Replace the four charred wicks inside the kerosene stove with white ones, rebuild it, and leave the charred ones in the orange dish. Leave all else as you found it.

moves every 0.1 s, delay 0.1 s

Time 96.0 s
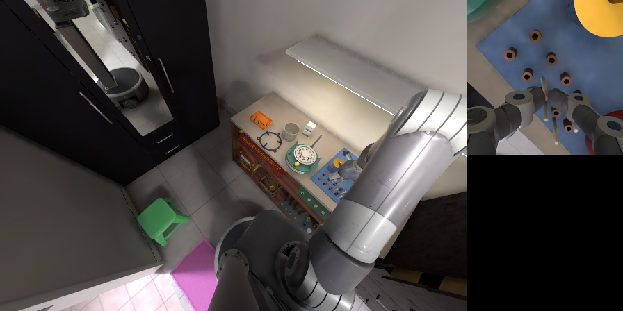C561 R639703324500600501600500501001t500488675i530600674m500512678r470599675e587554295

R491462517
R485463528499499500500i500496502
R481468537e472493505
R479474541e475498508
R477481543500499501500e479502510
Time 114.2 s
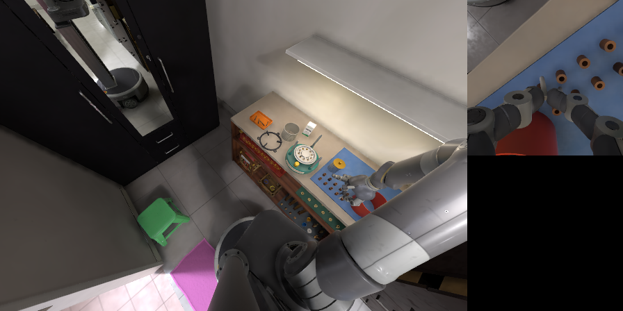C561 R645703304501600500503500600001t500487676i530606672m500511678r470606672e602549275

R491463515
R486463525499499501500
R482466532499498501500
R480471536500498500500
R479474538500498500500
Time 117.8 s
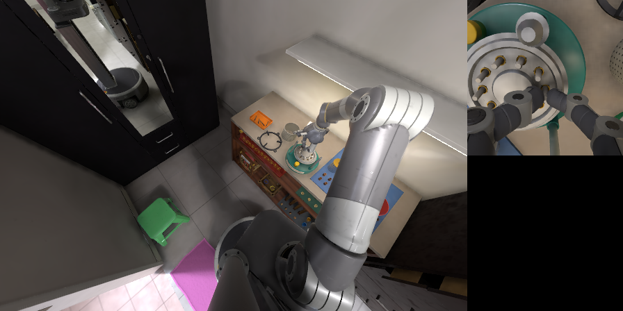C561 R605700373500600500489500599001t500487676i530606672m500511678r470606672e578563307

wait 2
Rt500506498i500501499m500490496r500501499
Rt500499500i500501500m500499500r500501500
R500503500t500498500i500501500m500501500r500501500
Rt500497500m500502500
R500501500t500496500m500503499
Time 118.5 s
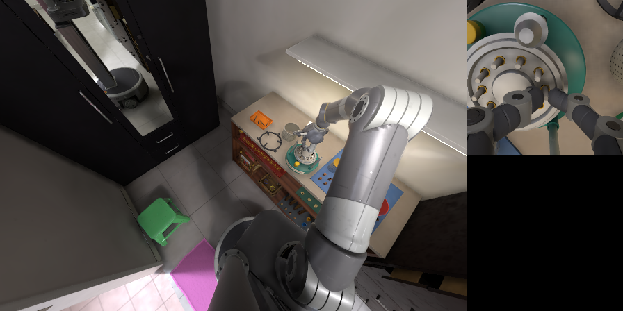C561 R605700374500600500489500599004t500486675i530606672m500513679r470606672e578563307

R500499500t500495501m500503500
R500494500t500494501m500503500
R501486499t500495501
R502472497500501500500t500498500i500509494r500509494
R505460493500503499500i500507495r500507495
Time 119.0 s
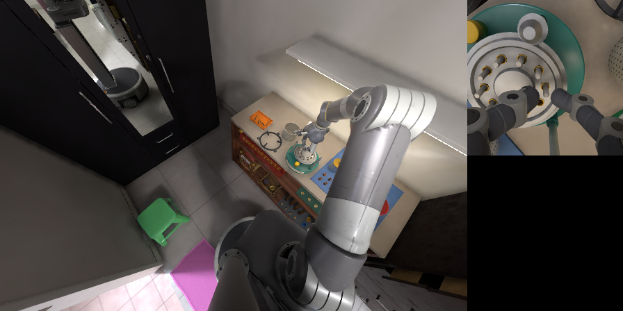C561 R605696373500600500489500599013t500480676i530605672m500517678r470605672e577559304

R512457484500506499500i500513490r500513490
R518461474500509499500i500508494r500508494
R525469466499511498500i500510492r500510492
R528478462499512498500i500508493r500508493
R529487459499512498500
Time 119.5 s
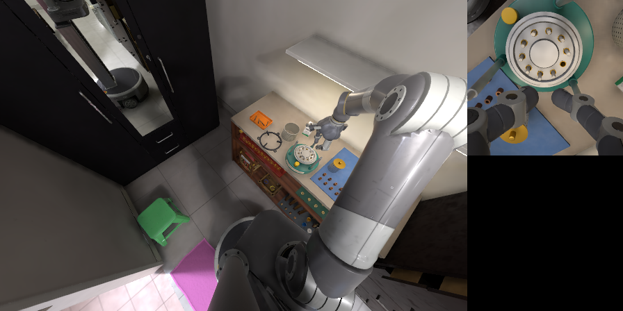C561 R614675360503600501505499600014t500481675i530621661m500517678r470621661e575544290

R530493457499512498500i500504496r500504496
R531499457499512498500i500504496r500504496
R531503458499511498500
R531508458499511498500i500503497r500503497
R530513458499512498500
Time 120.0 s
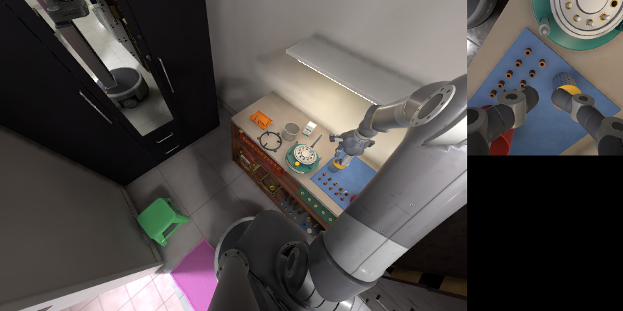C561 R632674336507600499527499596014t500481675i530621660m500517678r470621660e579539281

R529518460499512498500
R528524462499511498500i500503497r500503497e513508504
R526530465498511498500
R522535470498511498500
R517538477499509498500i500503497r500503497
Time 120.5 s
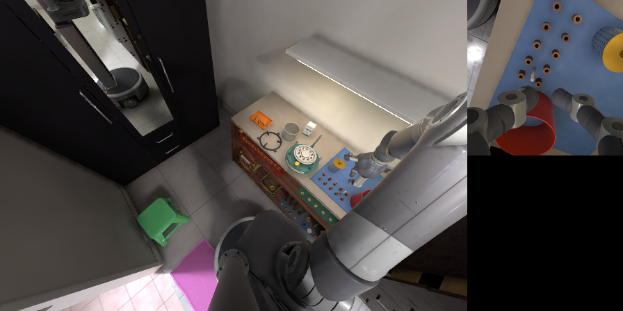C561 R647687315509599495548500588014t500481675i530620661m500517678r470620661e588545283

R511538485500506499500
R505530493i500503497r500503497
R501519498i500503497r500506494
R499508499500500499500i500503497
R499502500i500503497
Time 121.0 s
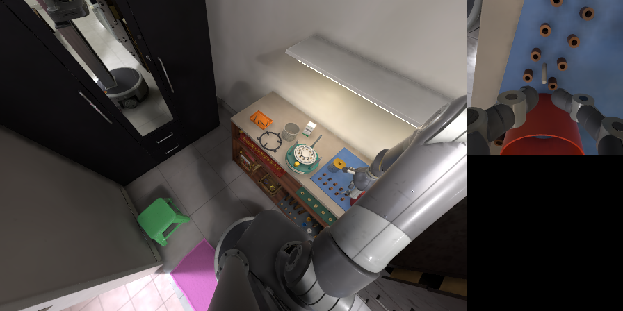C561 R651703309510599493555500584014t500481675i530617664m500517678r470618663e595553288

Ri500505496
hold
R500501500i500506495
R500506499i500505496
R500512499i500504496
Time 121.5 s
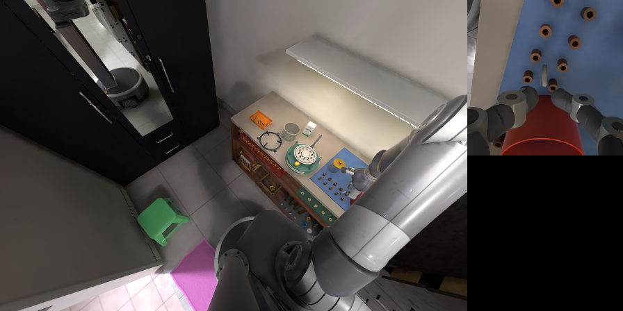C561 R651704310510599493555500584014t500481675i530621660m500517678r470619662e595554288

R500514500
R499513500
R499508500
hold
hold
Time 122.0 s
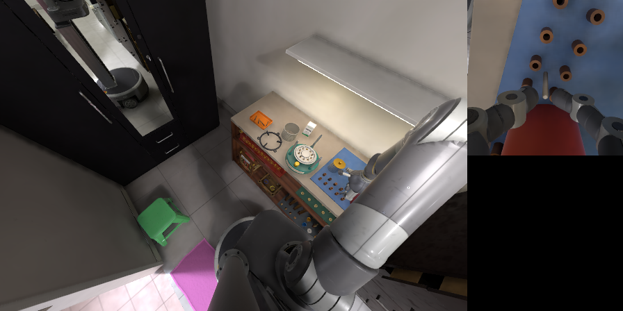C561 R651710309510599493555500584014t500481675i530624657m500517678r470619662e597557290

hold
Rt500504501m500494500
hold
Rt500505500m500494499
Rt500506500m500494500
Rt500501499m500498499
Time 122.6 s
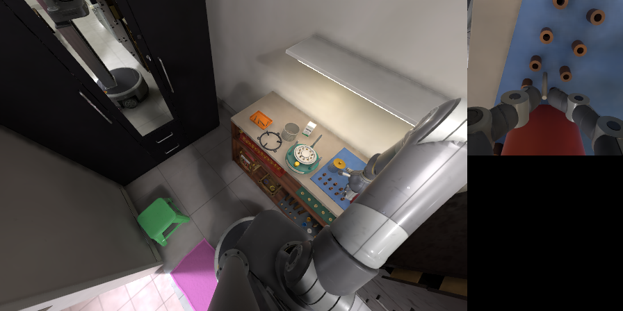C561 R651710309510599493555500584005t500484676i530624657m500512678r470619662e597557290

Rt500504498i500498502m500492497r500504496
Rt500508496i500493506m500485493r500501499
Rt500512495i500493506m500482491r500497503
Ri500492506m500483492r500495504
Ri500492506r500494504
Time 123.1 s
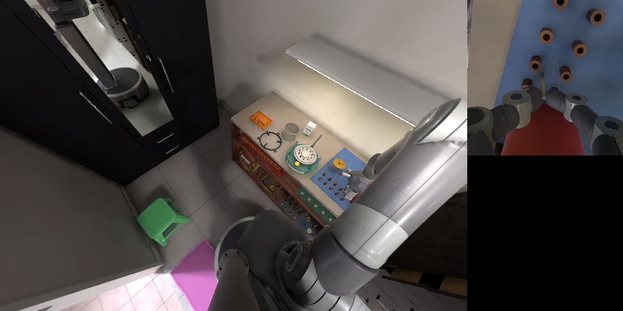C561 R651710309510599493555500584001t500486676i530618662m500510678r470616665e597557290

Ri500492506r500494504
Ri500492505r500495503
Ri500492505r500493504
R500496500i500492505r500493504
R500488500i500492505r500493504
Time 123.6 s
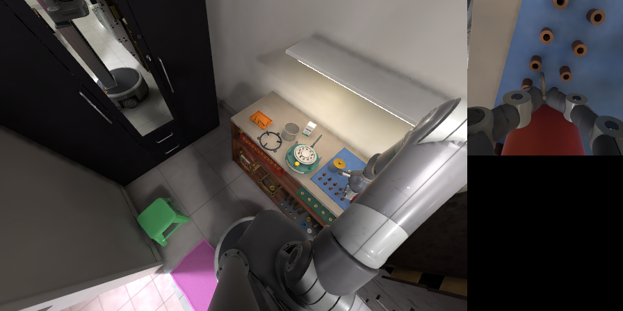C561 R651710309510599493555500584001t500486676i530606670m500510678r470606671e597557290

R500477501i500492504m500483492r500494503
R499467504
R494461511500498500500r500496502
R490460521500496500500i500497501r500496502
R486464531499494500500
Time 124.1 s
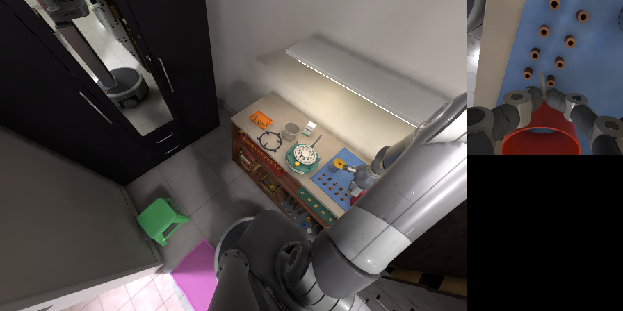C561 R649693313511599494553499585001t500486676i530597675m500510678r470598675e588546285

R484469538499494500500
R482475541500494501500
R481479543500493501500
R480483544500493500500
R479486545500494500500
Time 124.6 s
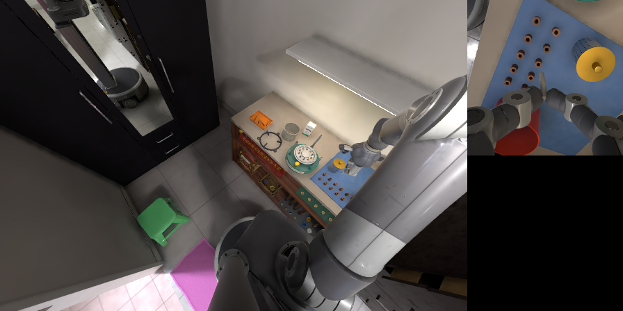C561 R639678335511599495542500591001t500486676i530595676m500510678r470596676e578544287

R477489545500494500500
R475492545500493500500
R473496544500493500500
R470501542500493500500
R469507539501493500500
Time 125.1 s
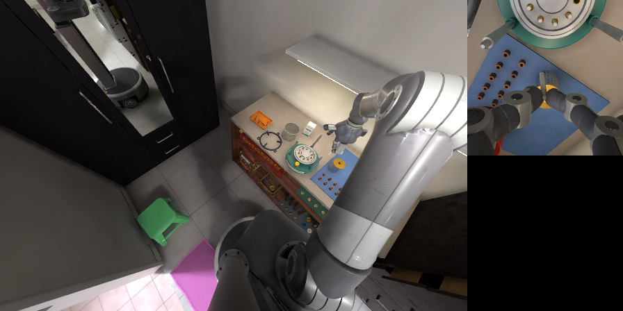C561 R625674360512599496530500595001t500486676i530595676m500510678r470596676e572549296

R467514534501494500500
R472521525500495500500
R481528515
R491527506501499500500
R497521502
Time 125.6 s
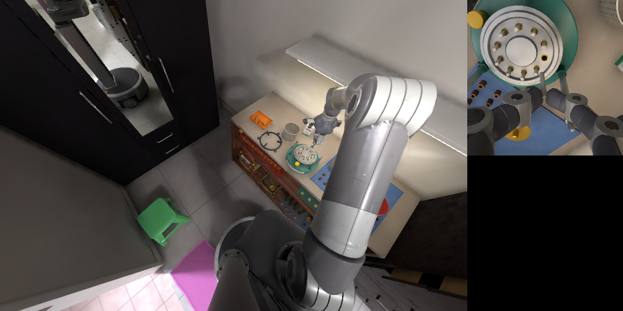C561 R611685373512599496522501598001t500486676i530595676m500510678r470596676e568557305

R500513500
hold
hold
R500499499
hold
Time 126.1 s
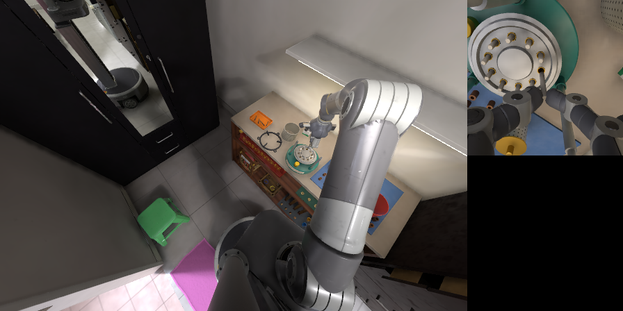C561 R611689374512599497522500598001t500486676i530595676m500510678r470596676e569559306

R500501500
R500503499
R499505499e496503504
R499508500e497504504
R499510500
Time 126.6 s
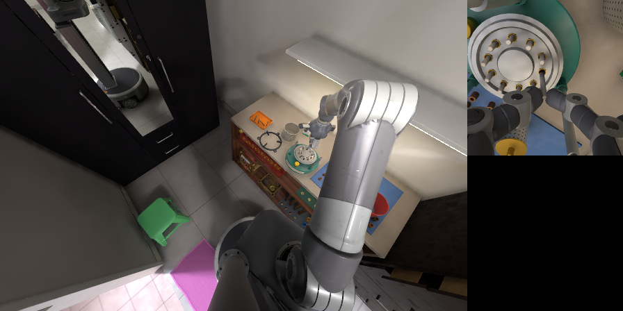C561 R610692374512599497522500598001t500486676i530595676m500510678r470596676e568560307

R500512498
R500513497
R499514497
R499513498
R500511499
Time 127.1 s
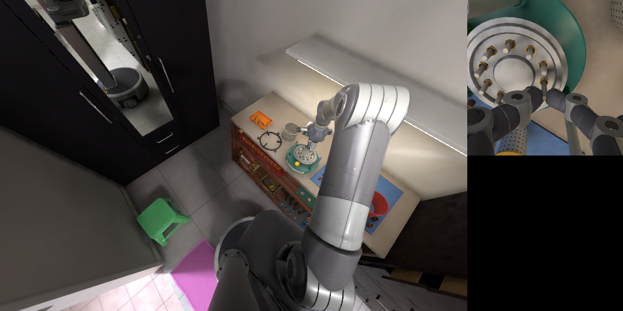C561 R610699373512599497522500598001t500486676i530595676m500510678r470596676e569563309

R500509499
R500506499
R500505499
hold
R500505500
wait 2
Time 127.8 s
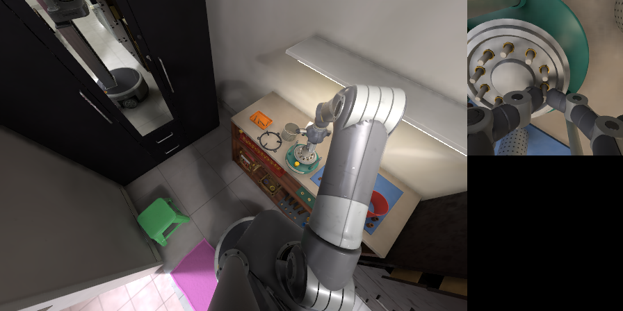C561 R610700373512599497522500598001t500486675i530595676m500510678r470596676e570564310

Rt500505498m500491496
R500504500t500499500m500499500
Rt500498500m500501500
R500503499t500497500m500502500
R500502499t500496500m500503499
R500500499
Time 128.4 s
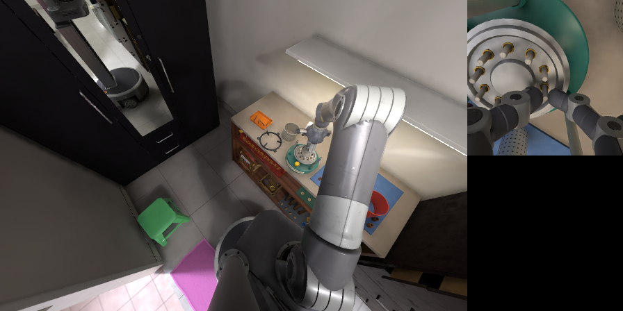C561 R610700373512599497521500598005t500485674i530595676m500514678r470596676e569564310

R500496499t500495501m500502500
R500490500t500496501
R500478500t500499501i500510495m500502501r500510495
R500466500i500519489m500502500r500517490
R500458500i500520488r500521487
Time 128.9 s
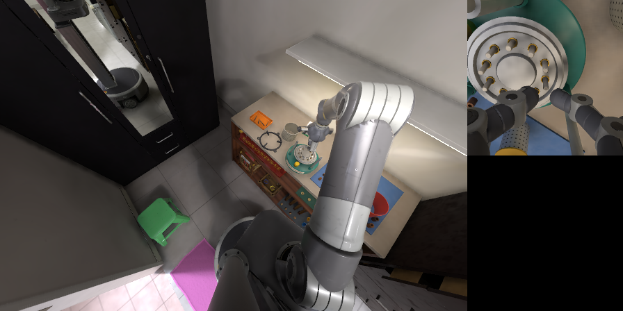C561 R610691372512599498522500598012t500481676i530604672m500516678r470605672e568559306

R500455500i500518488m500501500r500517488
R500458500i500511492r500512491
R500465500i500508494r500506495
R500475500r500504496
R500484500
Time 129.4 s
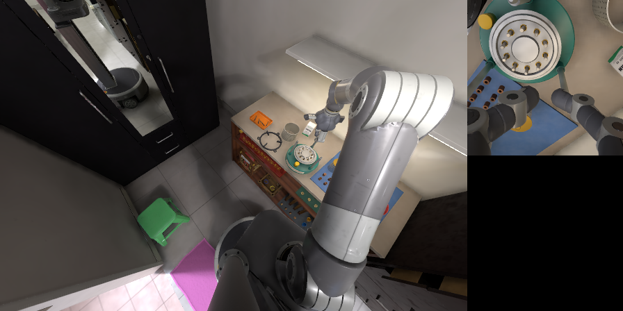C561 R610670373512599498521499598013t500481676i530624658m500517678r470623659e566549298

R500493500t500499500i500501499r500502498
Rr500505496
hold
Rr500502498
hold
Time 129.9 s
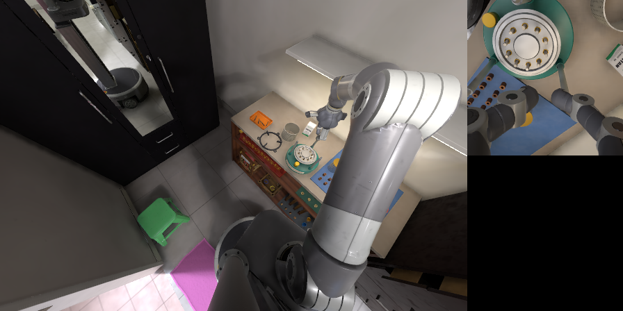C561 R610669373512599498522500598013t500480676i530625657m500517678r470625657e566549298

Rt500490504i500495504m500511504r500495504
Rt500466508i500485511m500530506r500485511
Rt500447505i500474517m500554504r500474517
Rt500440497i500472516m500551499r500472516
Rm500544493
Ri500490505r500490505
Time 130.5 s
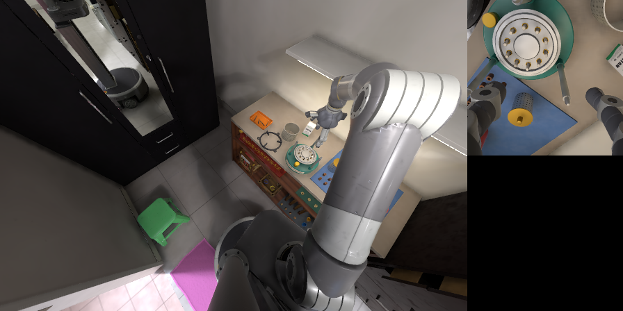C561 R610669372512599497522500598123t500426682i530597675m500572683r470597675e566549298

Rt500486495
Rt500492497
R501499500t500500498i500495500m500496499r500495500
R504496498t500511499i500488500m500488500r500488500
R509494495500498500500i500489500m500488500r500489500
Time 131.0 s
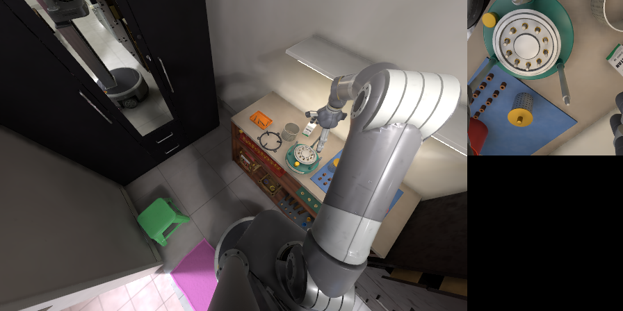C561 R610668372512599497522500598153t500410676i530587678m500586678r470587678e566548297

R518495489500495499500t500510500i500489500m500488500r500489500
R526499484500493499500t500508500i500489500m500489500r500489500
R533503481500491498500t500507500i500489500m500488500r500489500
R537506479500489498500t500506500i500489500m500488500r500489500
R537510478500488498500t500507500i500489500m500488500r500489500
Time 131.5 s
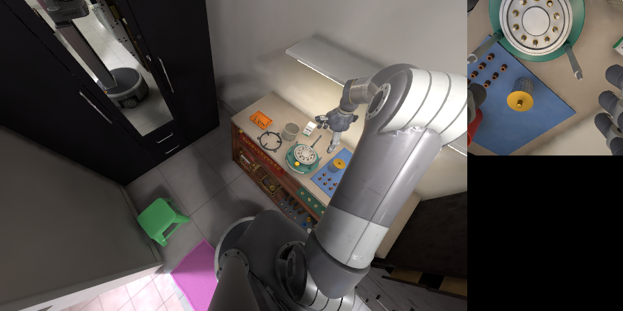C561 R624668365514599499509500600118t500425676i530568678m500567678r470568678e573546293

R537513478500488498500t500508500i500489500m500488500r500489500
R536516478500488497500t500509499i500489500m500489500r500489500
R534519479500488497500t500509499i500490500m500495500r500490500
R531524481500488498500t500510500i500496500m500496500r500496500
R528528483500488498500t500510500i500496500r500496500
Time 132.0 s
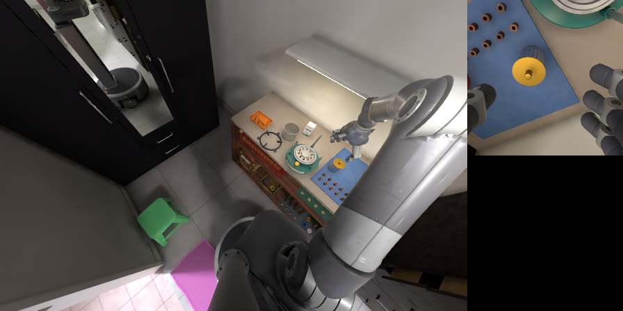C561 R644677353518598503485500599093t500436676i530552678m500552678r470552678e585548290

R520530488500491498500t500511500
R512528493501495498500t500506500i500495500m500495500r500495500
R505521497501498499500t500501500i500499500m500499500r500499500
R501514499t500504500i500498500m500498500r500498500
R500506500t500502500i500501500m500501500r500501500
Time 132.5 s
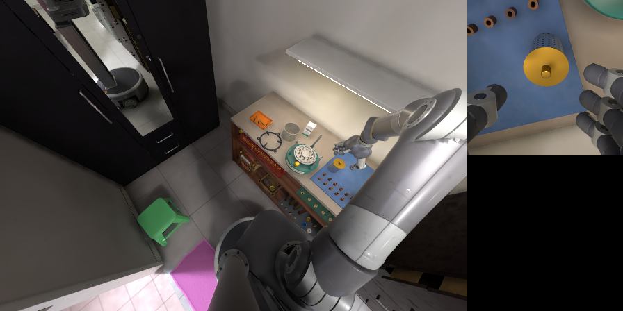C561 R652691349520598506473500596079t500446676i530549678m500548678r470549678e592554291

R500502500
Rt500501500
Rm500501500
R500501500
R500505499
R500512499
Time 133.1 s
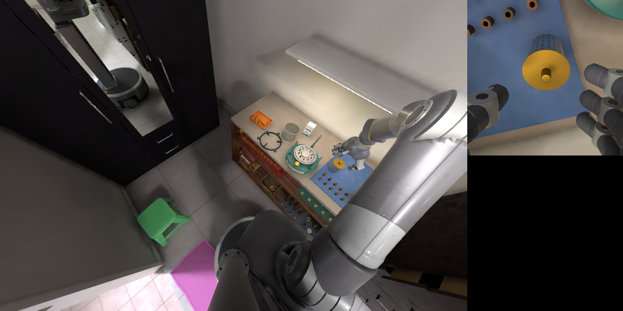C561 R652693348520598506473500596078t500448676i530549678m500549678r470549678e592555292

R500521500
R500527500
R500530500
R500529500
R499522500
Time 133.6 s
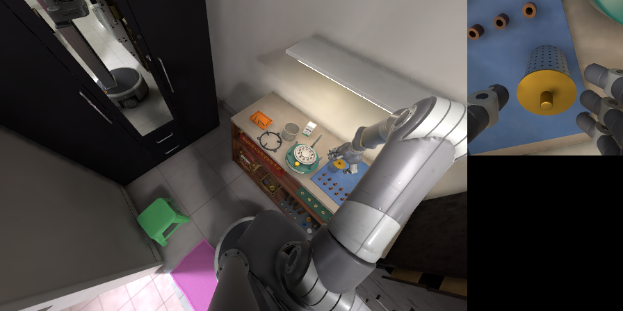C561 R652708348520598505473500596078t500448676i530549678m500549678r470549678e596564297

R499513500
R500506500
hold
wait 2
Rt500508500i500492500m500492500r500492500
Rt500512500i500488500m500488500r500488500
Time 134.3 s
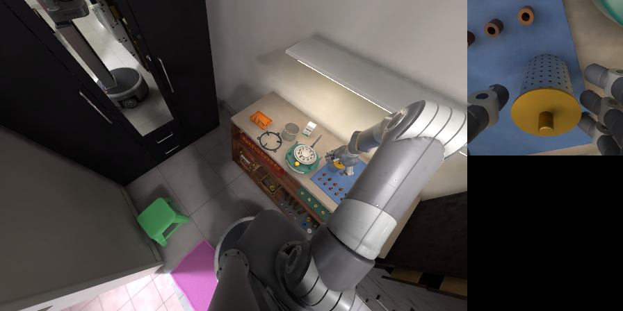C561 R652711348520598506473500596078t500448676i530549678m500549678r470549678e596566299

Rt500512500i500488500m500488500r500488500
Rt500512500i500488500m500488500r500487500
Rt500512500i500487500m500500499r500487500
Rt500501500i500492500m500499500r500492500
Rt500504498i500501499m500496499r500501499
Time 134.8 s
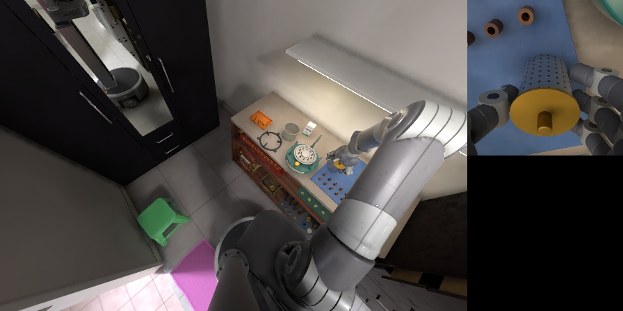C561 R652711348520598506473500596054t500462677i530530679m500540678r470530679e596566299

Rt500506498i500502499m500490499r500502499
Rt500510497i500500498m500490498r500500498
Rr500499499
R500496499t500510498i500497500m500489499r500497500
R500489499i500498500m500488498r500498500
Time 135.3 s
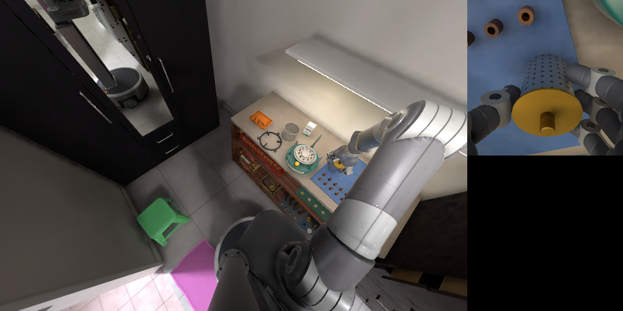C561 R652711348520598506473500596053t500464675i530529677m500540678r470529677e596566298

R496479501m500487498e489486497
R489470504500502500500t500509498i500498500m500485497r500499500e481480496
R479465508500504500500
R472465512499506500500
R466468515499508500500
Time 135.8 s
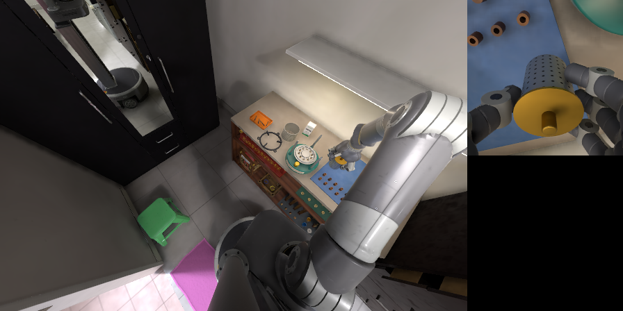C561 R645697351520598505477499597053t500464675i530528677m500540679r470527677e585555296

R462472518500508500500
R459475517500508500500
R458478516499508500500
R457482515499507500500
R455487514500507500500
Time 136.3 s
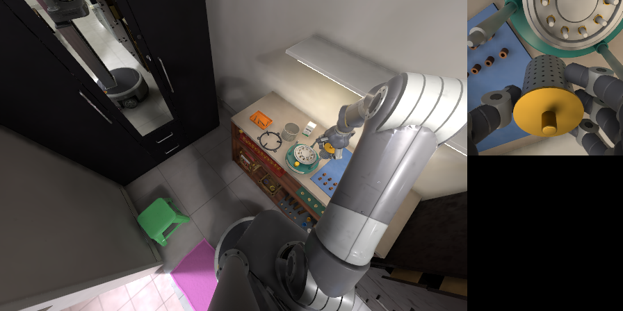C561 R623683360521598502492500600052t500464675i530528677m500540679r470527677e567548297

R460494510500506500500
R468502506500504501500
R480509503500503501500
R491513501
R497511500
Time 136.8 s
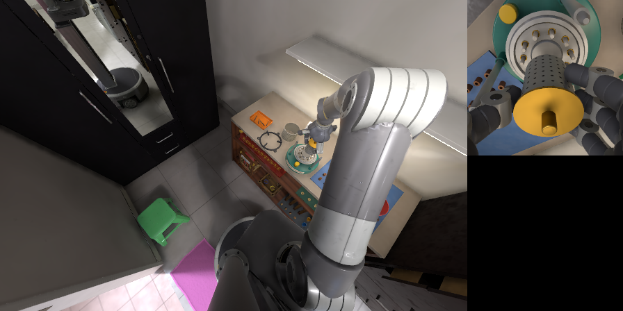C561 R606683364521598500501500600052t500464675i530528677m500540679r470527677e559548299

hold
R500500500500500500500
R500499500
hold
R500502499
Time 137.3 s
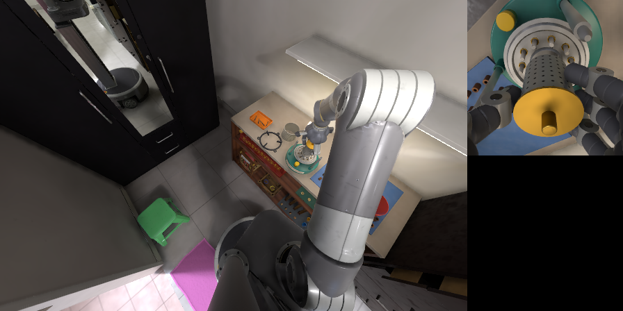C561 R605685364521598500501500600052t500464675i530528677m500540679r470527677e559549299

R500507499
R500512500
R500515500
R499513500
R499509500
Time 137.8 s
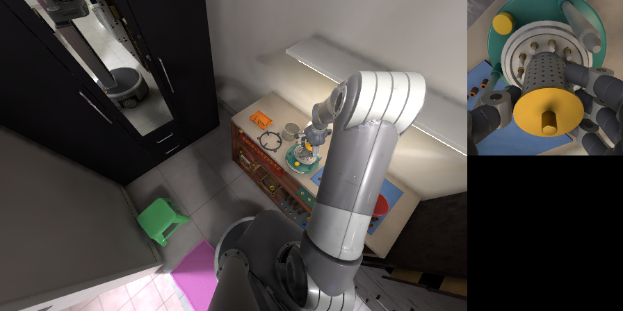C561 R605691363521598500502500600052t500464675i530528677m500540679r470527677e560552302

R500506500
hold
hold
hold
Rt500507499m500489498
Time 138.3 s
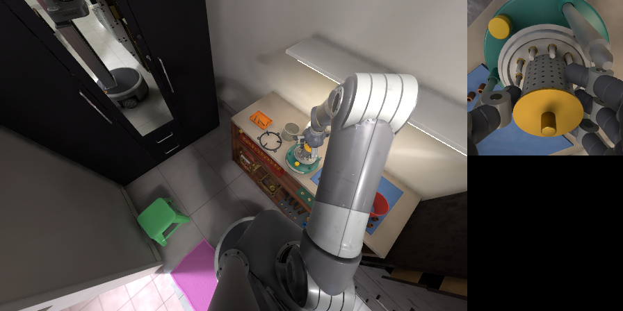C561 R605693364521598500501500600053t500464676i530528677m500540679r470527677e560553303

R500499500t500502500m500496500
Rt500499500i500501500m500501500r500501500
R500499500t500498500i500503500m500502500r500503500
R500498500t500497500i500504500m500503500r500504500
R500496500t500496500i500505500m500504500r500505500
R500492499t500488500i500516501m500511500r500516501
R500486499t500481500i500523501m500518500r500524501
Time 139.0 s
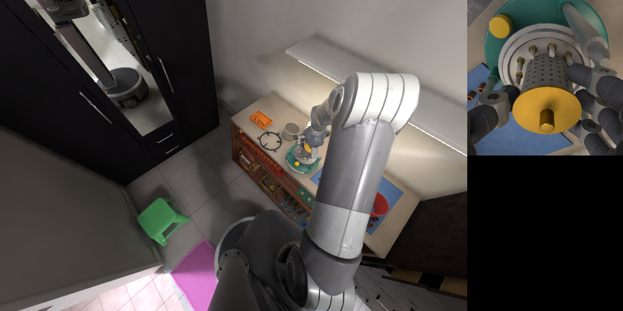C561 R605691364521598500501500600061t500460676i530533677m500544679r470532677e560552302

R500473500t500475500i500528500m500523499r500529500
R500462501t500480500i500522500r500522500
R499463502m500507499
R499470506499499499500m500500499
R496481518499495498500
